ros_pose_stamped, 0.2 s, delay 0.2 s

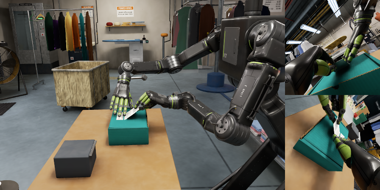R 565 -112 60, 17 1 -99, -2 100 1, 30, tips 56 104 74, 26 143 98, 5 155 101, -17 145 97, -40 123 85. L 487 -8 113, 82 3 -57, -57 -8 -82, 0, tips 15 -43 124, 17 -54 125, 7 -45 63, -10 -42 56, -22 -42 51. Base. Camera 467 974 458, 0 -96 -28, -100 1 -2
right_pose: {position: {x: 0.5652, y: -0.1122, z: 0.0599}, orientation: {x: -0.008, y: 0.996, z: 0.006, w: 0.083}}
right_gripper: {position: 0.0300}
right_thumb: {thumb_x: 0.0555, thumb_y: 0.1037, thumb_z: 0.0743}
right_index: {index_x: 0.0263, index_y: 0.1427, index_z: 0.0981}
right_middle: {middle_x: 0.0046, middle_y: 0.1548, middle_z: 0.1005}
right_ring: {ring_x: -0.0173, ring_y: 0.1452, ring_z: 0.0973}
right_little: {little_x: -0.0397, little_y: 0.1231, little_z: 0.0849}
left_pose: {position: {x: 0.4874, y: -0.0079, z: 0.1133}, orientation: {x: -0.657, y: 0.596, z: -0.332, w: 0.322}}
left_gripper: {position: 0.0000}
left_thumb: {thumb_x: 0.0152, thumb_y: -0.0433, thumb_z: 0.1237}
left_index: {index_x: 0.0167, index_y: -0.0539, index_z: 0.1252}
left_middle: {middle_x: 0.0065, middle_y: -0.0451, middle_z: 0.0627}
left_ring: {ring_x: -0.0104, ring_y: -0.0425, ring_z: 0.0556}
left_little: {little_x: -0.0221, little_y: -0.0419, little_z: 0.0507}
base: {forward: 0.0000, left: 0.0000, turn_left: 0.000}

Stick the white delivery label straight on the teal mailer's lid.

right_pose: {position: {x: 0.5648, y: -0.1134, z: 0.0479}, orientation: {x: -0.008, y: 0.997, z: 0.001, w: 0.082}}
right_gripper: {position: 0.0306}
right_thumb: {thumb_x: 0.0560, thumb_y: 0.1035, thumb_z: 0.0742}
right_index: {index_x: 0.0269, index_y: 0.1445, index_z: 0.0948}
right_middle: {middle_x: 0.0045, middle_y: 0.1548, middle_z: 0.1007}
right_ring: {ring_x: -0.0174, ring_y: 0.1455, ring_z: 0.0973}
right_little: {little_x: -0.0398, little_y: 0.1233, little_z: 0.0842}
left_pose: {position: {x: 0.4872, y: -0.0080, z: 0.1137}, orientation: {x: -0.656, y: 0.596, z: -0.332, w: 0.322}}
left_thumb: {thumb_x: 0.0160, thumb_y: -0.0515, thumb_z: 0.1208}
left_index: {index_x: 0.0182, index_y: -0.0442, index_z: 0.1216}
left_middle: {middle_x: 0.0065, middle_y: -0.0452, middle_z: 0.0631}
left_ring: {ring_x: -0.0107, ring_y: -0.0427, ring_z: 0.0555}
left_little: {little_x: -0.0217, little_y: -0.0419, little_z: 0.0505}
base: {forward: -0.0001, left: 0.0001, turn_left: 0.000}
